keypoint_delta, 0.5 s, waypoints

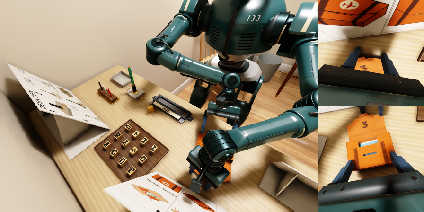R 185 529 337, -24 76 -60, -93 0 36, 96. L 94 551 185, -11 99 -2, -63 -6 77, 56. Base. Camera 570, -5 72 69, 100 8 0

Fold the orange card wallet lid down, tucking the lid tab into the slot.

R499505499500502501500502501 L510500495477490510496506518 B500500500
